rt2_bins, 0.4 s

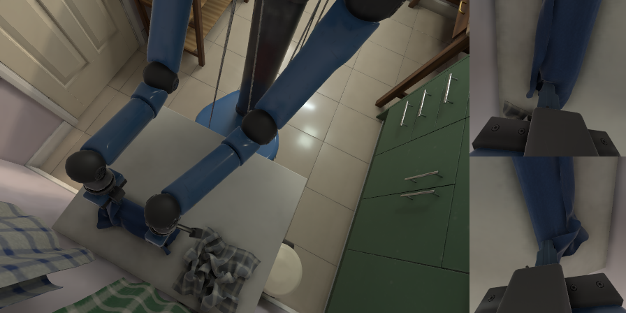R 683 -168 814, 24 3 -97, 97 0 24, 0. L 706 17 816, 31 -3 -95, -95 0 -31, 0. Base. Camera 605 140 1521, -30 -6 -95, -45 89 8

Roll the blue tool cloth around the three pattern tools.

0 150 119 127 128 120 128 255 141 124 123 128 127 128 255 128 128 128
